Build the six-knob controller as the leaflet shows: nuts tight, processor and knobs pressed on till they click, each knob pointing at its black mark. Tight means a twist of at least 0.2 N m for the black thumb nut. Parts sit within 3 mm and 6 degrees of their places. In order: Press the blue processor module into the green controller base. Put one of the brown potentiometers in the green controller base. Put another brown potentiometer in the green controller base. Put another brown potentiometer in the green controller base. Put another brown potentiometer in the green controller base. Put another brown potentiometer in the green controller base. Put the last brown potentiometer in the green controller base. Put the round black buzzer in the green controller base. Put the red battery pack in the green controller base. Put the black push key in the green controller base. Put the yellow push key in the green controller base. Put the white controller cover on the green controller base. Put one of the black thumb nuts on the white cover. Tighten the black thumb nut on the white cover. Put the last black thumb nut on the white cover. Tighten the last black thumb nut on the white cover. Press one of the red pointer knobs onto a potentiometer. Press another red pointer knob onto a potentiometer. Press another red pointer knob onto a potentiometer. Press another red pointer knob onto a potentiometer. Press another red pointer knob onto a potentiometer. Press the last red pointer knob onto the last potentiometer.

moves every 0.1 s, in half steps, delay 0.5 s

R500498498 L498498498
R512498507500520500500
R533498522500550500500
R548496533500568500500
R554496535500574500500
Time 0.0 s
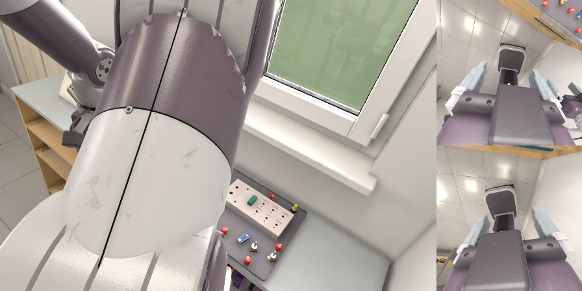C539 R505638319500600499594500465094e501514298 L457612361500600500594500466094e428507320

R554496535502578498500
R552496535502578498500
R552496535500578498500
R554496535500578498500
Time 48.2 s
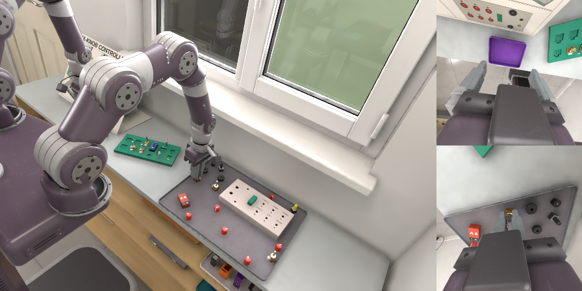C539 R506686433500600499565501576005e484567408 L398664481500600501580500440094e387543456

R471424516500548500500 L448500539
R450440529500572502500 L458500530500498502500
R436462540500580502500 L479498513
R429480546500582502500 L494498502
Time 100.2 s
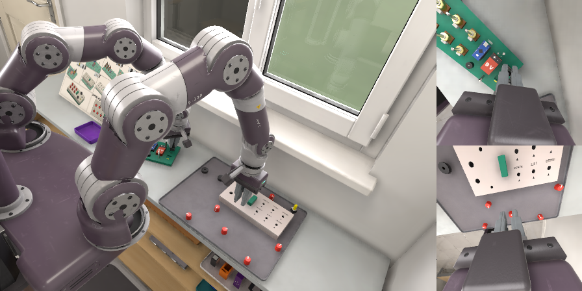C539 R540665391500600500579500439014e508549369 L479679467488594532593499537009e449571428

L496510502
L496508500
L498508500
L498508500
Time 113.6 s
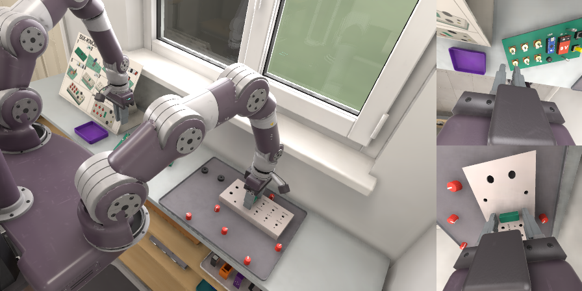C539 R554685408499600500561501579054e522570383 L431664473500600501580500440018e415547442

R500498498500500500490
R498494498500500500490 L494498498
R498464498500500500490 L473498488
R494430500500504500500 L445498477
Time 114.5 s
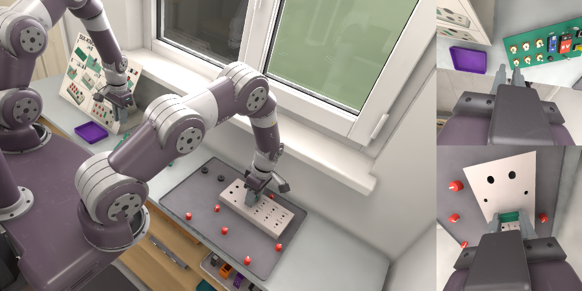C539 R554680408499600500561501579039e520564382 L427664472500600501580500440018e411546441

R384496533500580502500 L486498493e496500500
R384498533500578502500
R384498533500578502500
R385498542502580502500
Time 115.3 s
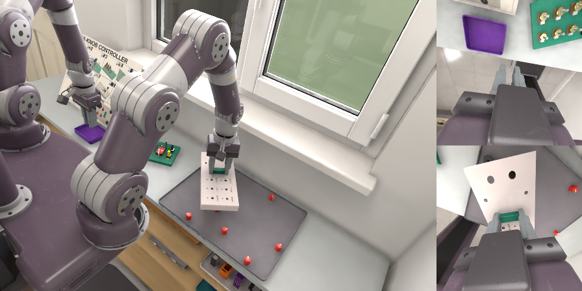C539 R517664419500600499600500491039e494547388 L406664463500600501580500440018e401542439

R413498585502578502500
R417498587502580502500
R417500587502580502500
R417506585502578502500
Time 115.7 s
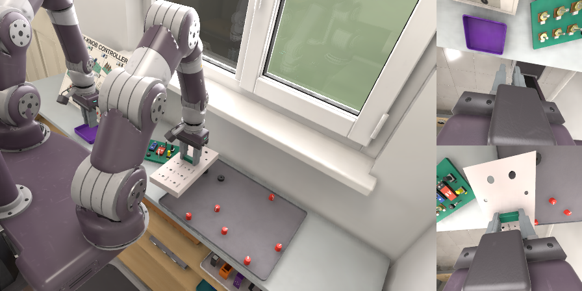C539 R493664431501600499577499436039e480549395 L406664464500600501580500440018e401542439

R421514582504574500500
R445534557504554500500
R474550527502528502500
R491544510502512502500
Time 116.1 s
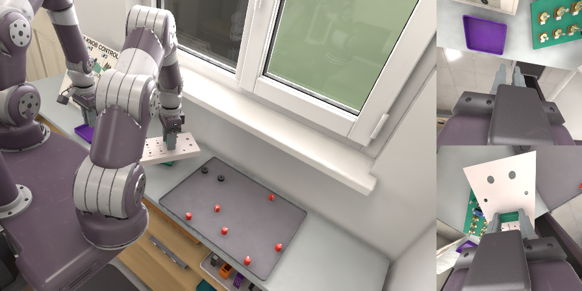C539 R475664449500600499527499404039e470556404 L406664464500600501580500440018e401542439

R498530502
R500516498 L500498498
R500508498
hold
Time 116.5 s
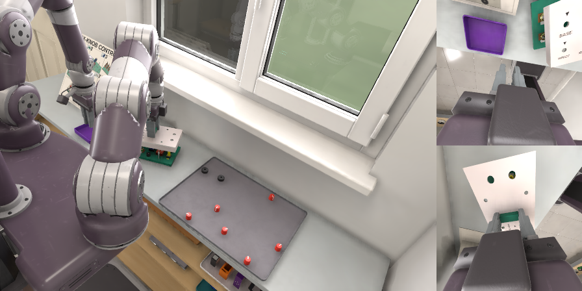C539 R462670464500600499481499402039e463569411 L406664464500600501580500440018e401542439

R500498498
hold
hold
hold
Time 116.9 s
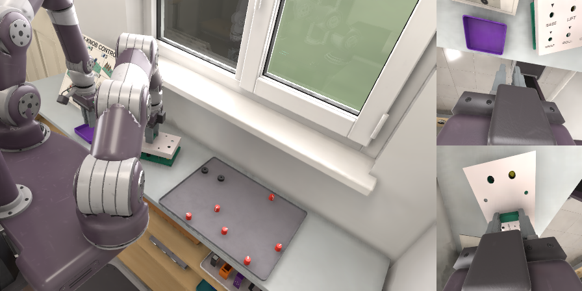C539 R461676465500600499478499402039e463572413 L406664464500600501580500440018e401542439

hold
R500498496
hold
R500496496
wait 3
R502504496
R502508496
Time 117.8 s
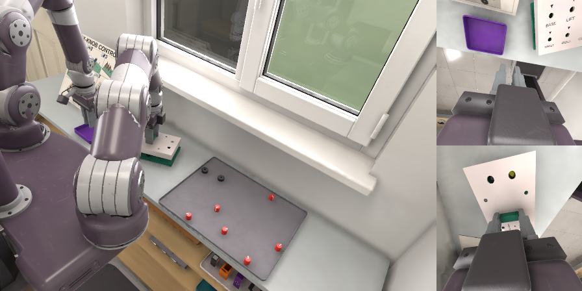C539 R461676464500600500478500402039e463572413 L406664464500600501580500440018e401542439

R500508496
R500506498
R500508498
R500508498
R500508498
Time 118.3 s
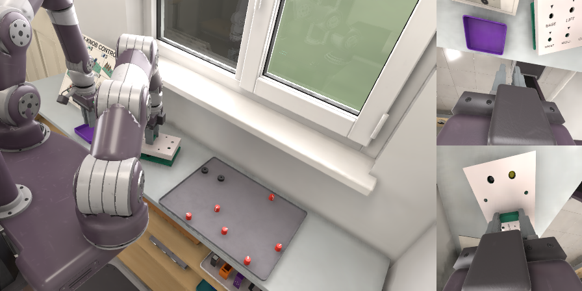C539 R461677464500600499478499402039e463573413 L406664464500600501580500440018e401542439

R500508498
R500510498
R500508498
R500504498
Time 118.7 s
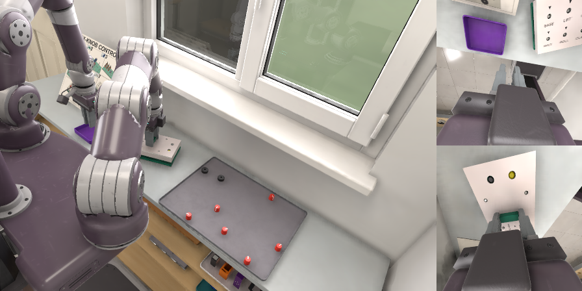C539 R461679464500600499478499402039e463574414 L406664464500600501580500440018e401542439

hold
hold
R500502496500500500515
R500502496500500500509
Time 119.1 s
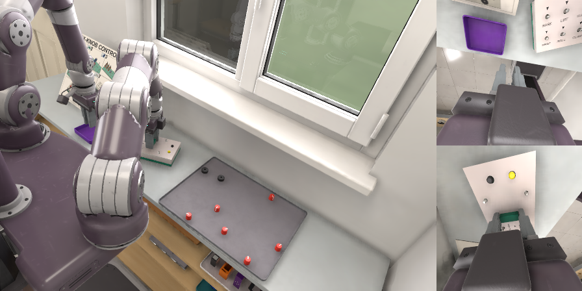C539 R461682464500600500478500402039e463576414 L406664464500600501580500440018e401542439

hold
hold
R500480496502498500500
R502452496
R527442488500484500500
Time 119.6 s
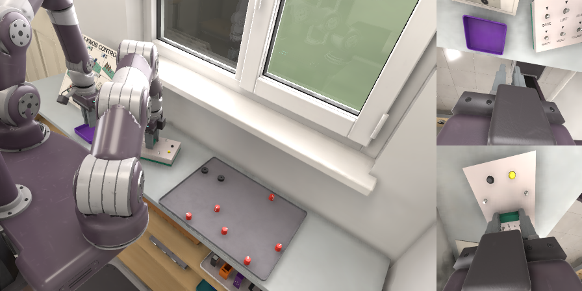C539 R461682464500600499478499402049e463576414 L406664464500600501580500440018e401542439

R568454470498462500500
R599476456500448500500
R613496450500444500500
R615508448498442498500
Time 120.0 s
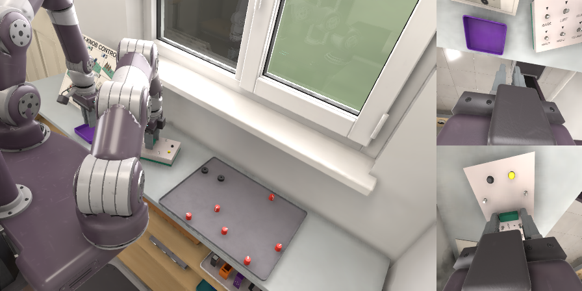C539 R461678464500600500479500402048e463572413 L406664464500600501580500440018e401542439

R617510447498440498500
R617512447500440498500
R617512449500442498500
R617512447498442498500
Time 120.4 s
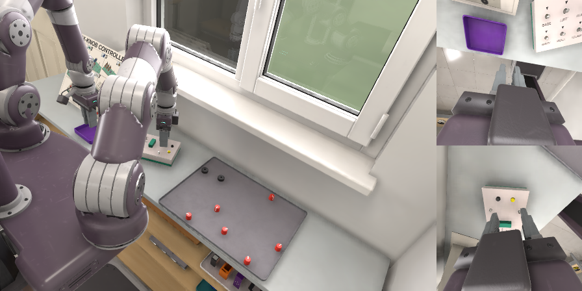C539 R480672456499600501513501401048e474564408 L406664464500600501580500440018e401542439

R613512448498444498500
R601510454500450498500
R582508461500460498500
R554504475500474498500
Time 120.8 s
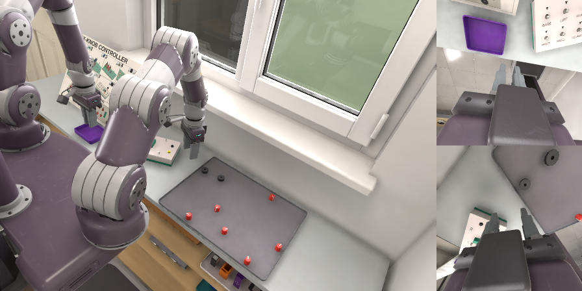C539 R504675445499600501554501416048e489563403 L406664464500600501580500440018e401542439

R523502487
hold
hold
hold
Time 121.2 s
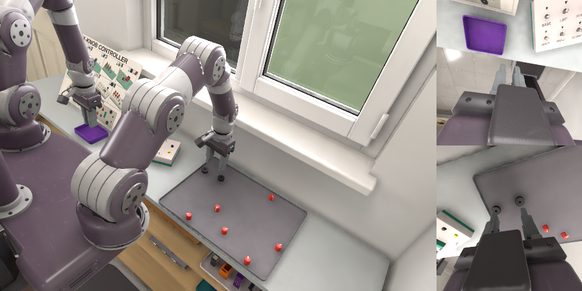C539 R525677436499600500581501441048e502565398 L406664464500600501580500440018e401542439

hold
R500506498500498500487
R500516500
R500530500498500500500
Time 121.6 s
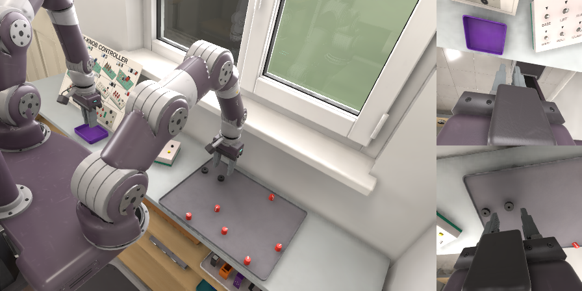C539 R528677435500600500584501445048e504566398 L406664464500600501580500440018e401542439

R500540498
R500544498
R500542498
R500526498
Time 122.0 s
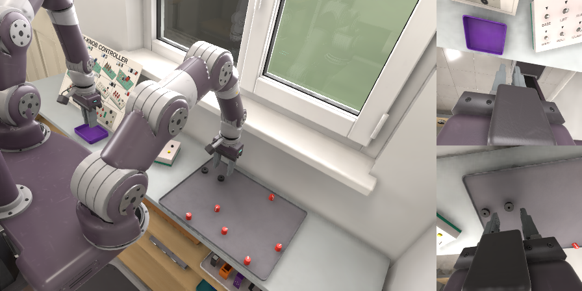C539 R528679435500600500584500446035e504566398 L406664464500600501580500440018e401542439

R500508498
hold
hold
R500498500502500500465
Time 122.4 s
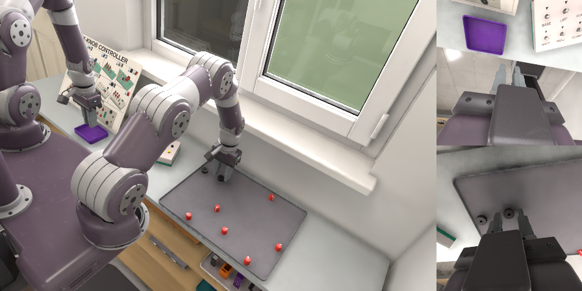C539 R528687435499600499584500446035e506573400 L406664464500600501580500440018e401542439

hold
hold
hold
R498492498
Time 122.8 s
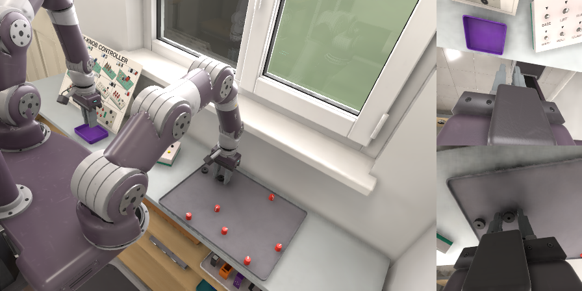C539 R528690435500600499584500446035e506575401 L406664464500600501580500440018e401542439

R498466498
R496438498500496500500
R480424497500472500500
R460430494498446500500
R438446492498430500500
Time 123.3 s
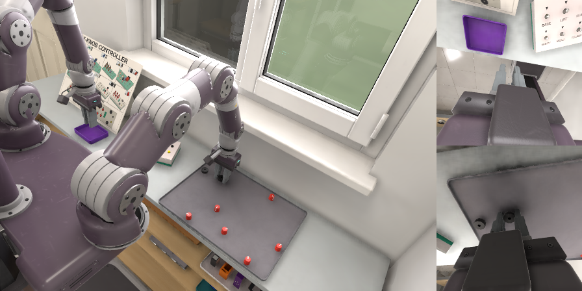C539 R528690435499600500584500446024e506575401 L406664464500600501580500440018e401542439

R422466492498426500500
R414480493500424500500
R412488493500422500500
R412492497498422502500
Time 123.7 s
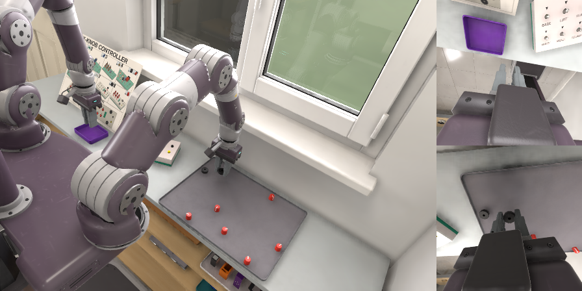C539 R526677435500600500591500458024e501563397 L406664464500600501580500440018e401542439

R412492501498424502500
R413490511500422500500
R417490523500422500500
R422490536500424502500
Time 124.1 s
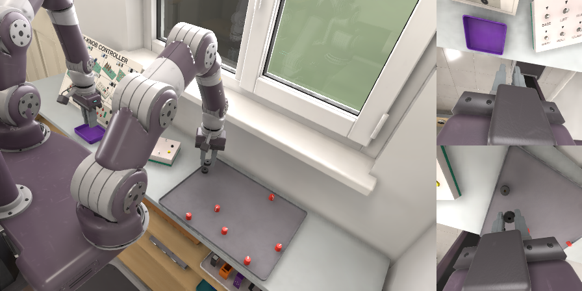C539 R509671433501600500599499512024e490555397 L406664464500600501580500440018e401542439

R427490546500424502500
R433490554500424502500
R437494556500426500500
R449508549502436500500
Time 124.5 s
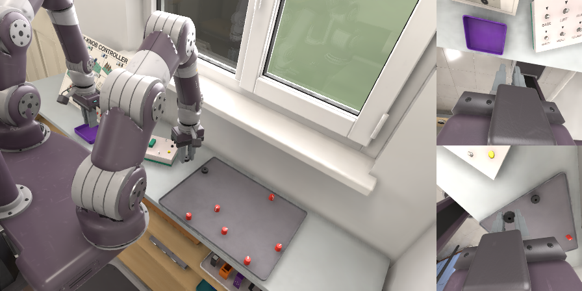C539 R491669435501600500577499564024e479553398 L406664464500600501580500440018e401542439

R464522536502454500500
R479526519502474502500
R494524504
R500516498
